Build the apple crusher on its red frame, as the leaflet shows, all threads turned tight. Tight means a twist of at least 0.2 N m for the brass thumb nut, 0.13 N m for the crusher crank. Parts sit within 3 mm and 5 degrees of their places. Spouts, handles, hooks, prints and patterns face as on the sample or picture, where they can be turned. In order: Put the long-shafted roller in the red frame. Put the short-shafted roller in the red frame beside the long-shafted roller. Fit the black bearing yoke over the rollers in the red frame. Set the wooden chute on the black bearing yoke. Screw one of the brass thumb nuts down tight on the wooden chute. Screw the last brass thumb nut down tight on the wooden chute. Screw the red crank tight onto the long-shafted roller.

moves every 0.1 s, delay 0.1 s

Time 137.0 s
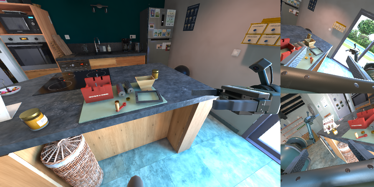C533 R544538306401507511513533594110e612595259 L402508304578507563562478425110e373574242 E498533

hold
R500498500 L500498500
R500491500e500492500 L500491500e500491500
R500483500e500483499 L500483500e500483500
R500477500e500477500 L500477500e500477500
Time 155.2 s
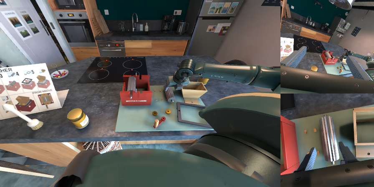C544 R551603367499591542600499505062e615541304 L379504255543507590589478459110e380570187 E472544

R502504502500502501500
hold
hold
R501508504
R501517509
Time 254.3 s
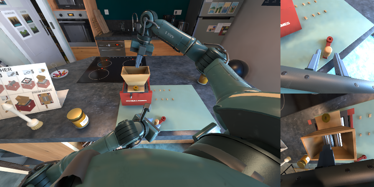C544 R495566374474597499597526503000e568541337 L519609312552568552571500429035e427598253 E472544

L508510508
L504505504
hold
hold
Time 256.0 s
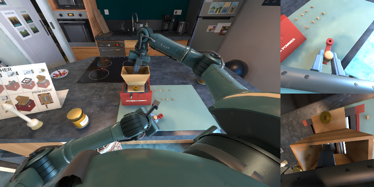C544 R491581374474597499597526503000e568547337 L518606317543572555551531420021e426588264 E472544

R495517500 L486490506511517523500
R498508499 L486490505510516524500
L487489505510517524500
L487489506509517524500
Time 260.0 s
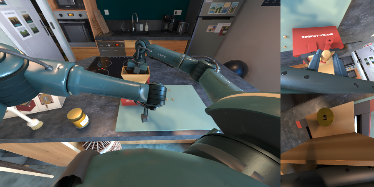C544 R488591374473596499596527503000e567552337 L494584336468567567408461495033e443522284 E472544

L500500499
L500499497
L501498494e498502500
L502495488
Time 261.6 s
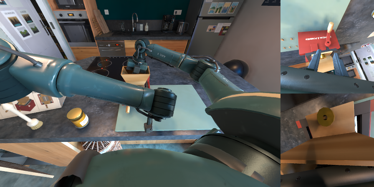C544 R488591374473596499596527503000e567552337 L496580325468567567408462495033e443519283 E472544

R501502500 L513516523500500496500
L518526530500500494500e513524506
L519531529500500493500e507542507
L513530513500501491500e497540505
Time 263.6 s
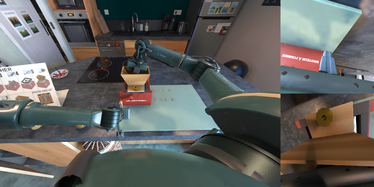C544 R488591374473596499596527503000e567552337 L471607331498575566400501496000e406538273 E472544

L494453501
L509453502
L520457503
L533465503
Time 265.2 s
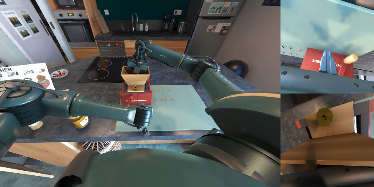C544 R488591374473596499596527503000e567551337 L497614332497575566400501495000e431541284 E472544

L454510498
L453496499
L456485499
L462473499
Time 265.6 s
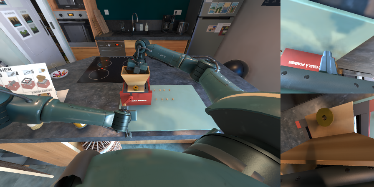C544 R488591374473596499596527503000e567551337 L478614331498575566400501496000e415537278 E472544

L470464500
L483456501
L496453502
L510454502
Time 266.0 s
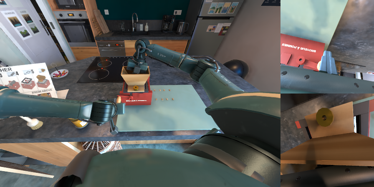C544 R488591374474596499596526503000e567551337 L470596331498575566400501496000e407524272 E472544

L522458503
L534466503
L539476502
L526488501
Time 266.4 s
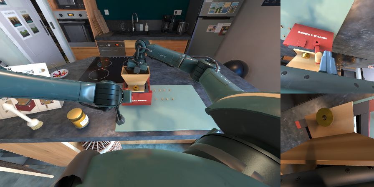C544 R488591374474596499596526503000e567551337 L480583331498575566400501496000e412516273 E472544

L510497501
hold
L499500500
hold
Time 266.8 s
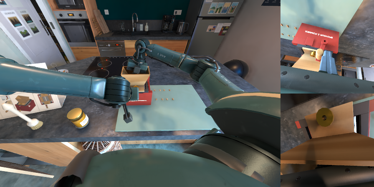C544 R488591374474596499596526503000e567551337 L485581331498575566400501496000e418515275 E472544

L503500500
L520503501
L538507502
L544517502
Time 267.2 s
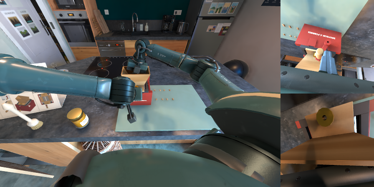C544 R488591374474596499596526503000e567551337 L493582332498575566400501496000e425516279 E472544

L538528501
L526537501
L516543501
L503547500
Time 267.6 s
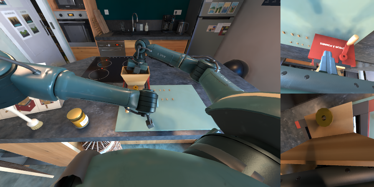C544 R488591374474596499596526503000e567551337 L504594332497575566400501495000e437523283 E472544

L490545499e492536503
L476540499e480535500
L466533499
L458521499
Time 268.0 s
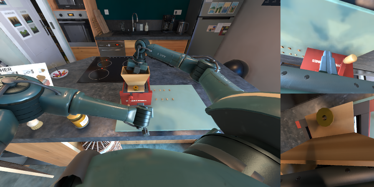C544 R488591374473596499596527503000e567552337 L497614332497575566400501495000e433539284 E472544

L454510498
L453495499
L456484499
L463472499
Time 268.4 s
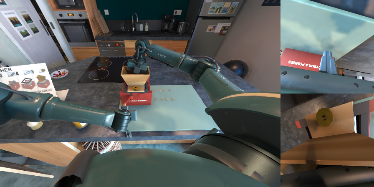C544 R488592374473596499596527503000e567552337 L477614331498575566400501496000e416534279 E472544

L471463500
L485455501
L497453502
L512453502
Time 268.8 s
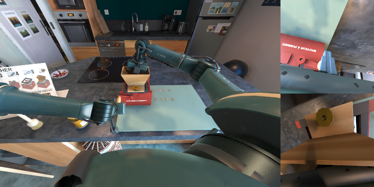C544 R488591374474596499596526503000e567552337 L470599331498575566400501496000e409524273 E472544

L523458503
L535467503
L543477502
L547491502
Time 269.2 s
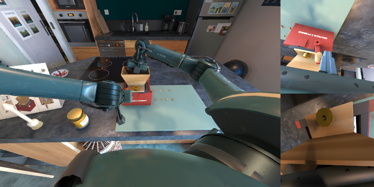C544 R488592374474596499596526503000e567552337 L483582331498575566400501496000e418513274 E472544

L547504502
L543518502
L536529501
L525539501
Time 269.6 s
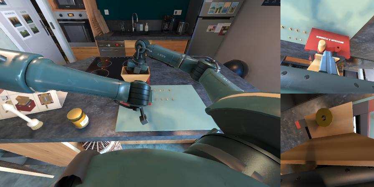C544 R488592374474596499596526503000e567552337 L501588332497575566400500496000e435518281 E472544

L515544500e518533510
L501546500e503538507
L489545500e490541504
Re499501500 L475540500e477537500
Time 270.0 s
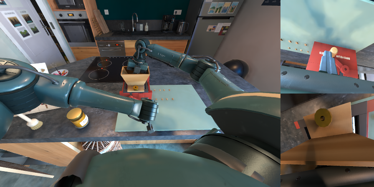C544 R488591374474596499596526502000e567551337 L504604332497575566400500496000e440528284 E472544

L465533499e469524496
L457521498
L453508498
L452495499
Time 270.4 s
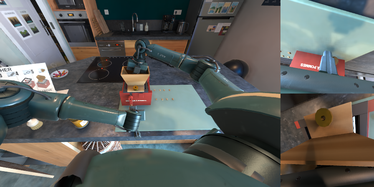C544 R488591374474596499596526503000e566552337 L487616332498575566400501496000e424538282 E472544

L455483499
L463470499
L471461500
L485454502
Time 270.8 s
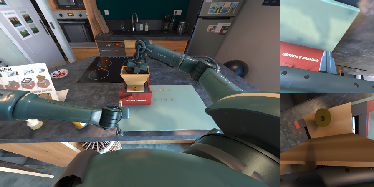C544 R488591374474597499596526503000e567552337 L471606330498575566400501496000e410528274 E472544

L498451502
L513453502
L524457503
L535466504
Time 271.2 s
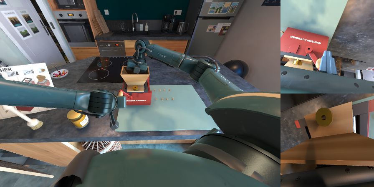C544 R488591374474596499596526503000e567552337 L475587331498575566400501496000e411516272 E472544

L544477503
L548492502
L549504501
L543518501
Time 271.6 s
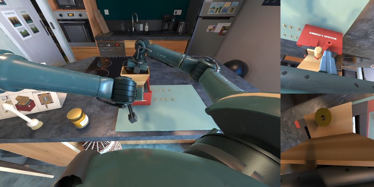C544 R488591374474596499596526503000e567552337 L494582332498575566400501496000e427514278 E472544

L536530501
L525539502
L514545501e517531509
L499545500e502538507
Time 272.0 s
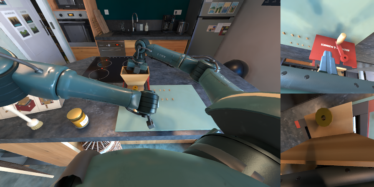C544 R488591374473596499596527503000e566552337 L505597332497575566400501495000e440525284 E472544

L488544499e493535504
L481534499
R500502500 L481523499
L485513500
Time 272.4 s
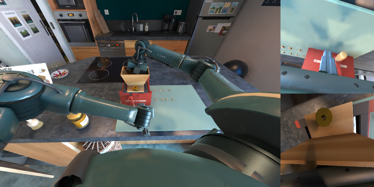C544 R488592374473596499596527503000e567552337 L499613332498575566400501496000e436536284 E472544

L491507500
L495503500
hold
hold
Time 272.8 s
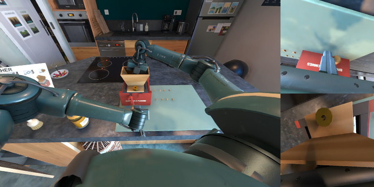C544 R488592374473596499596527503000e567552337 L496615332498575566400501496000e434536284 E472544

hold
R499502500 L496501500500501500500
R498502501 L492503501
L493503501
hold
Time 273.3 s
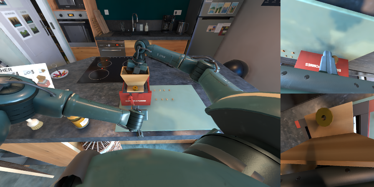C544 R488592374474596499596526503000e566552337 L494616332498575566400501497000e432536284 E472544

L498501501500500500500
hold
hold
L496501501
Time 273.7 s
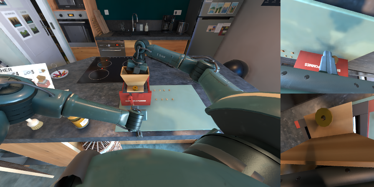C544 R488592374474596499596526503000e566552337 L494616332499575566400501497000e431536284 E472544

L493502501
L494502501
hold
hold
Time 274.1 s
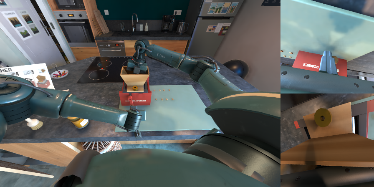C544 R488592374474597498597526502000e566552337 L493616332499575566400501497000e430536284 E472544

R499491500 L500500501
R503478501 L502500501
R508466501
R511461500
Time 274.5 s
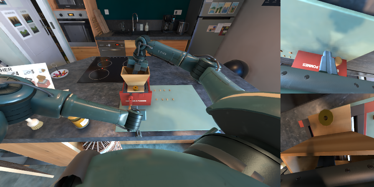C544 R490584374474596498596526503000e567549337 L494616332498575566400501497000e431536284 E472544

R511459500 L500500499
R510460501500500500540 L499499499
R508460501500500500540 L501492494
R506460500499500500540 L503484488
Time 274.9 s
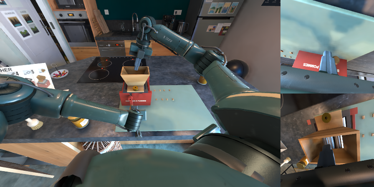C544 R494566374473596499596527503007e568541337 L494615331498575566400501497000e431536283 E472544

R503465500500500500540 L503477484
R500474500500500500540 L502473483500500500540
R499484500500500500540 L502468481500500500540
R500491500500500500540 L501465479500500500540
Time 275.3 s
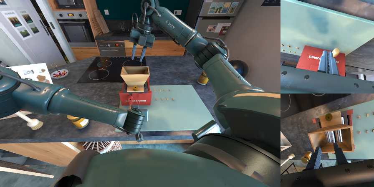C544 R495555374473596498596527503039e566537338 L495605325499575566400501497006e430530283 E472544

R501495500500500500537 L500468481500500500540
R500496500 L500475486500500500540
R499497500 L501485491500500500540
R500498501e502493499 L501493495500500500540
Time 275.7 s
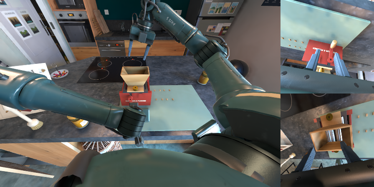C544 R495553374473596498596527503075e565535338 L495592317499575566400501497042e427521281 E472544

L500497497500500500533
L499497498
L500497498
L500498499
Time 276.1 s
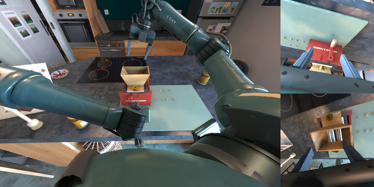C544 R495552374473596498596527503080e565533338 L495591316499575566400501497078e427520280 E472544

R500500500
hold
hold
hold
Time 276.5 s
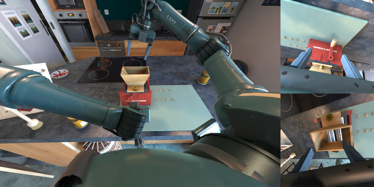C544 R495552374473596498596527503080e565533338 L495590316499575566400501497080e427519280 E472544

hold
hold
hold
hold
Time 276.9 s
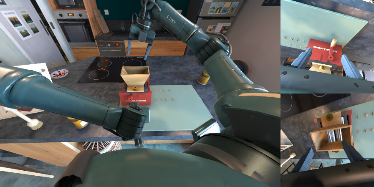C544 R495552374473596498596527503080e565533338 L495590316499575566400501497080e427519280 E472544

done
